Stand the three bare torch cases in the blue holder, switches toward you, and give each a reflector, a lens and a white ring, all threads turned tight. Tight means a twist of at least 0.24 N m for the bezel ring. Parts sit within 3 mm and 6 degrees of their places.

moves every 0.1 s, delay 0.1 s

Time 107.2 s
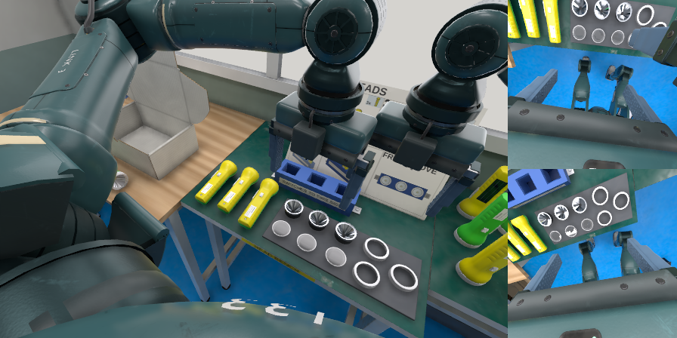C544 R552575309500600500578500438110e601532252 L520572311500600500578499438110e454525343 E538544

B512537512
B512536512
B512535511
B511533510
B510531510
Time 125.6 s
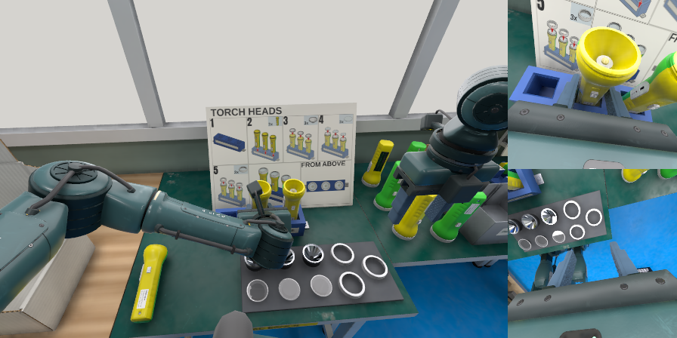C540 R569586314500600500600500508057e627543268 L502621352491553584600500510046e438563304 E496540

hold
L501499498
L502494489e500495501
L501488479e498492502
L495484472496500500500e491489502
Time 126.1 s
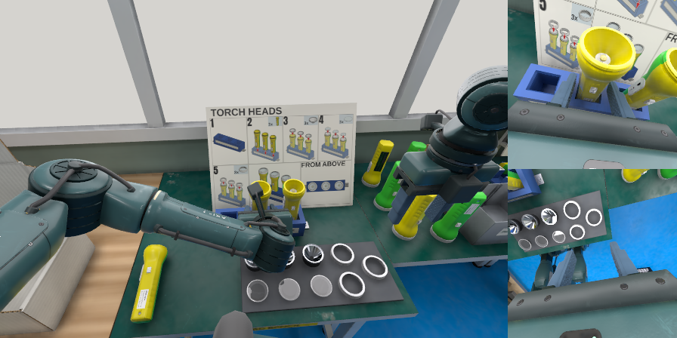C540 R569586314500600500600500508057e627543268 L502620349492553584600500510052e439562304 E496540

L488485471491500499500
L477491474483500499500
L468498479475500499500
L463500481471500498500e453485491
L461500481470500497500
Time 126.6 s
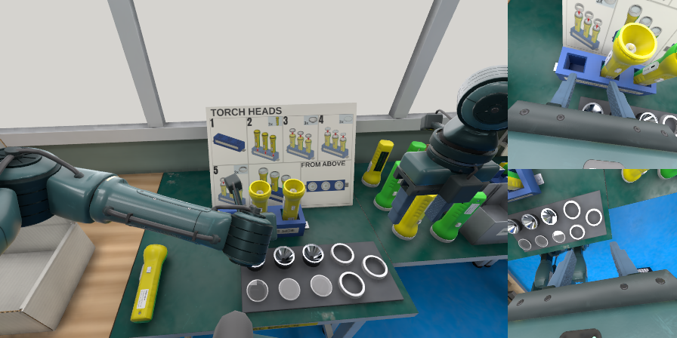C540 R569586314500600500600500508057e627543268 L491615335494576565600501509052e425556303 E496540

L461500480470500497500
L461502479470500498500
L459505478470500498500
L457508477470500497500
L455513476470500497500
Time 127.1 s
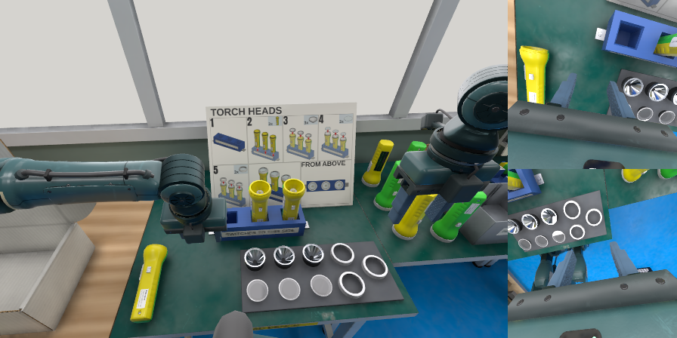C540 R569586314500600500600500508057e627543268 L469616323498599515600501508052e402552295 E496540

L453516475470500498500e477505481
L454517476471500498500
L458516478473500498500
L467513483479500498500
L477508488486500499500
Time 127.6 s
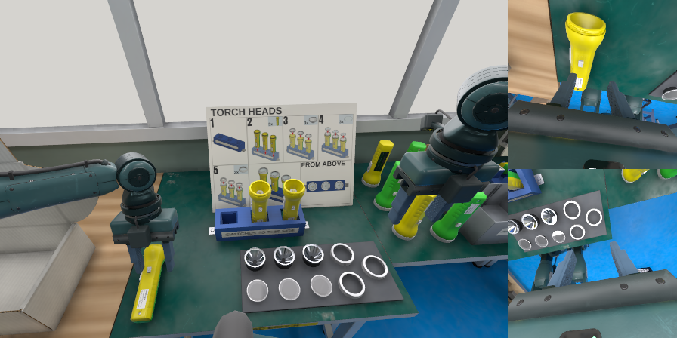C540 R569586314500600500600500508057e627543268 L446625310504593462600499508052e389556284 E496540

L488504494493500500500
hold
L500500500
hold
L500501500
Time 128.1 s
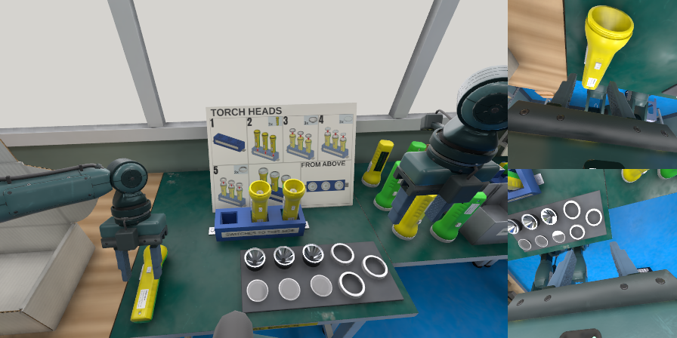C540 R569586314500600500600500508057e627543268 L441626307504589454600499508052e388558282 E496540

L500508500
L501515500
L501519500499499500500
L501521500
L501519501
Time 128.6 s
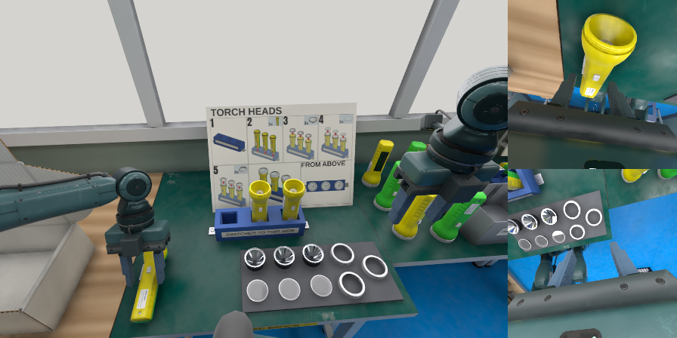C540 R569586314500600500600500508057e627543268 L441634308505588453600500509052e390562283 E496540

L500515500501499500500
L500508500
hold
hold
L500500500500500500460
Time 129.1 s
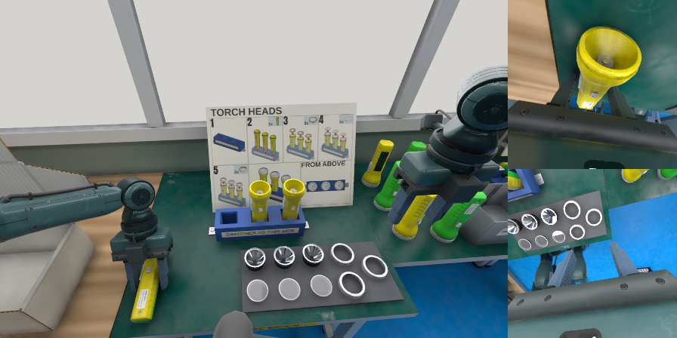C540 R569586314500600500600500508057e627543268 L442638308505589454600500510052e390564283 E496540

L500500500500500500460
L500500500500500500460
L500500500500500500490
L500498500500500500490
L500487501504500501490e495489499
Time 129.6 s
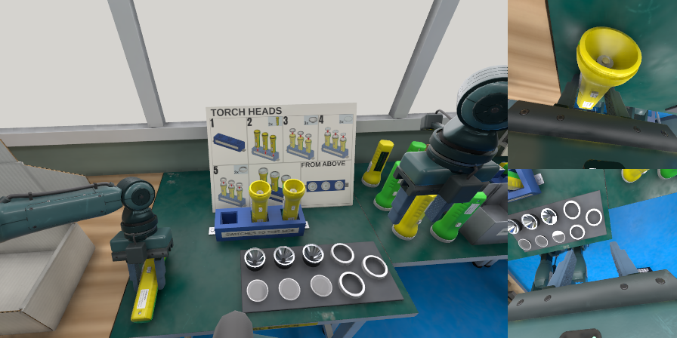C540 R569586314500600500600500508057e627543268 L442638308505589454600500510040e390563283 E496540

L501474504509500501500
L505465508514500501500
L512463513519500501500
L520468519524500502500
L525473524528501503500
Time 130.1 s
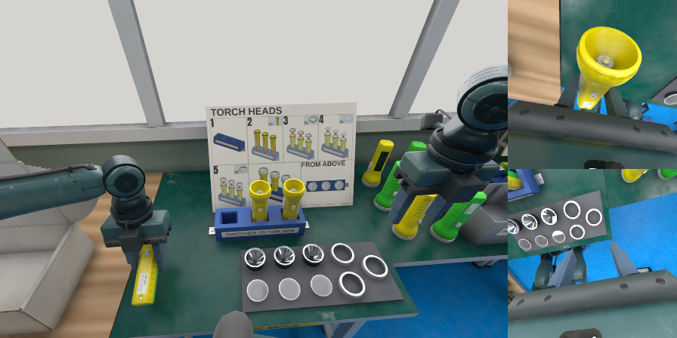C540 R569586314500600500600500508057e627543268 L445622312503598478600500510040e386555281 E496540

L529475527530501502500
L530476528530500502500e512490513
L530479528530500502500e518491517
L531483528530501502500
L533488528530501502500
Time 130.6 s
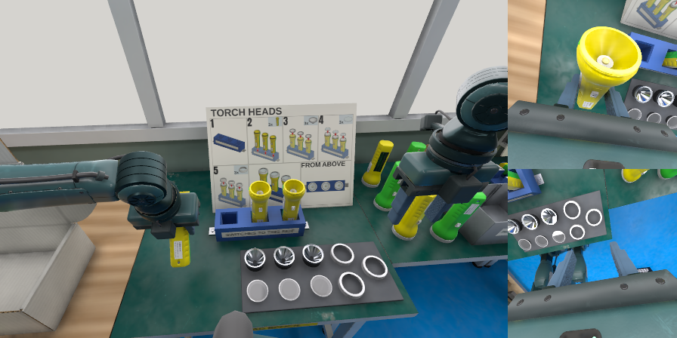C540 R569587314500600500600500508057e627543268 L461610327497594534600500509040e391549287 E496540

L534491529530500502500
L534493528530500503500
L532495526528501503500e537513519
L526497521523501502500e531510514
L518498515517500501500
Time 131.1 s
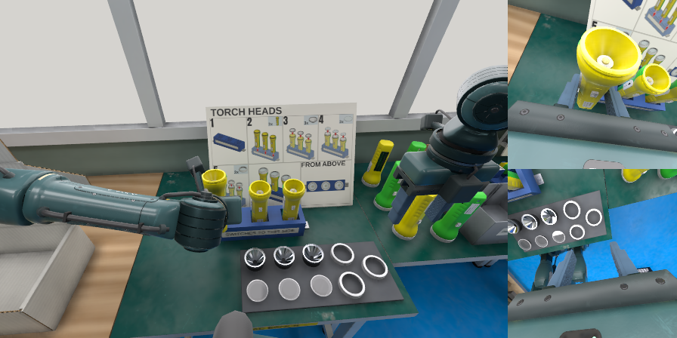C540 R569586314500600500600500508057e627543268 L480605343494560580600500508040e411555299 E496540

R500500500 L509499508509500500500
hold
hold
hold
hold
hold
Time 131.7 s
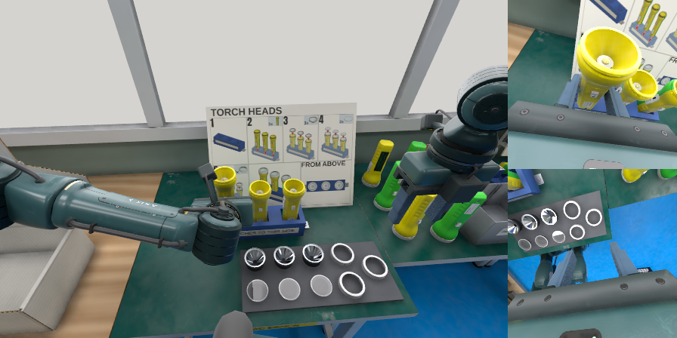C540 R569586314500600500600500508057e627543268 L483605345494553585600499508040e414556300 E496540

L499503509500499501500
L498507517
L499514513
L500519505e504507500
L501524501
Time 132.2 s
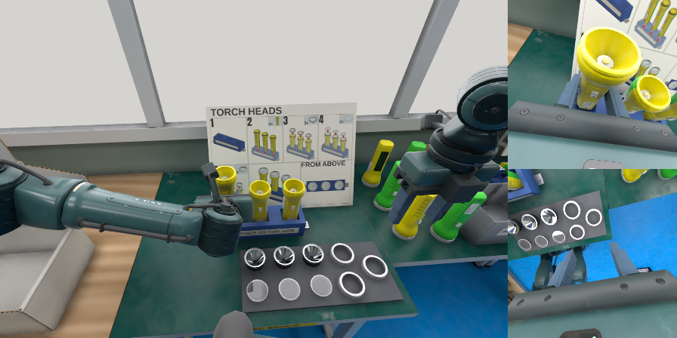C540 R569586314500600500600500508057e627543268 L482611350493553584600500509040e416559300 E496540

L500527500
L500523500
L500516500
L500509500
hold
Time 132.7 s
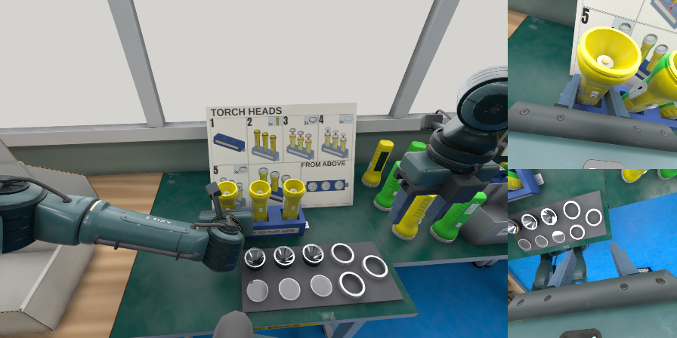C540 R569586314500600500600500508057e627543268 L482621351493553585600500508040e417565299 E496540

hold
L500501500500500500512
hold
L500500500
hold
R499501500 L500498498
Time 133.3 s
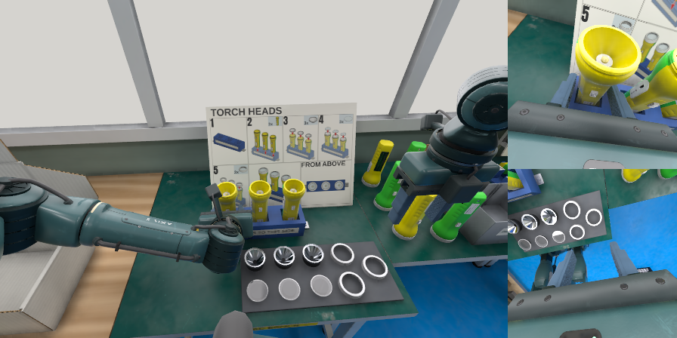C540 R569586314500600500600500508057e627543268 L482622350493553585600500508052e417565299 E496540

R495506502 L501493489e500496501
R490512503 L501486479e498494501
R485518505 L496481472497500500500e492489500
R481524507 L489479470494500500500
R478527507 L480480474487500499500
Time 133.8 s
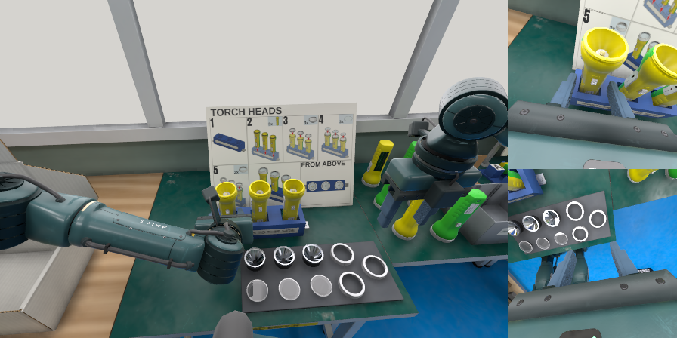C540 R565591315500600500600500508057e625545272 L482616342493554584600500508052e415562299 E496540

R477528507 L471482479480499499500
R477527507e485507521 L466482480477499499500
R477528507 L465481479476500498500
R477528508 L464479479476500498500
R477528508 L464479478476500498500e465474472
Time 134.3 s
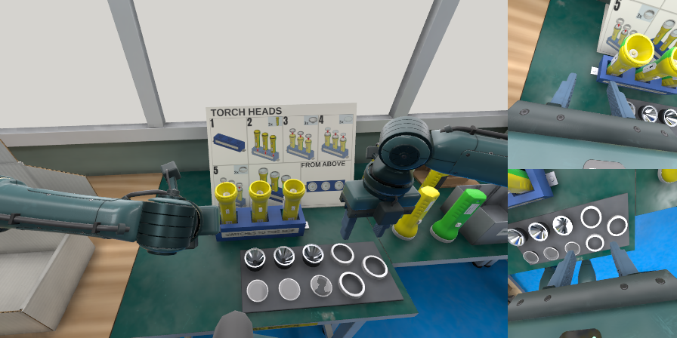C540 R552607319500600500600500508057e618550283 L467606329494580560600501508052e396551291 E496540

R478528507 L464479478475500498500
R478527507 L465478478476500498500
R479525507 L465477478477500498500
R481523506 L467479479478500498500
R486517504 L475483484482500499500
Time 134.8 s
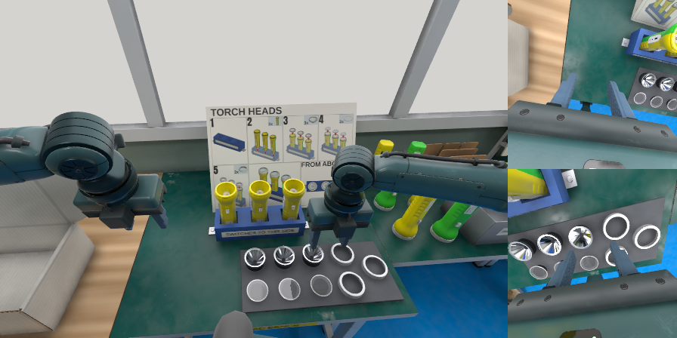C540 R540622324500600500600500507057e608558293 L447593316498598520600500508052e380541275 E496540

R491512503 L483487489487500499500
R496506502 L491493494493500499500
hold
hold
hold
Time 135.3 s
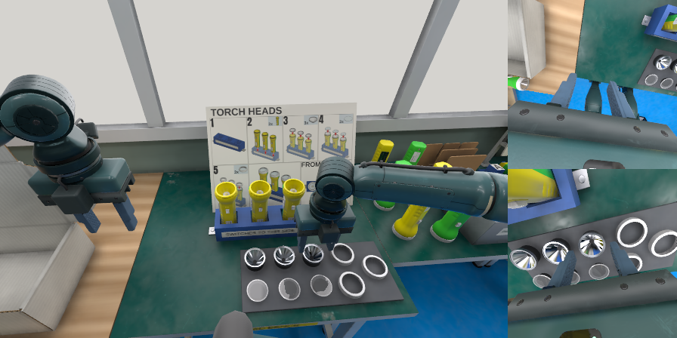C540 R535628325500600500600500507057e604561296 L439588311501600500600499507052e377539270 E496540

R500500500
R500501500
R500506500
R500512500e498502501
R499515501
R499513501
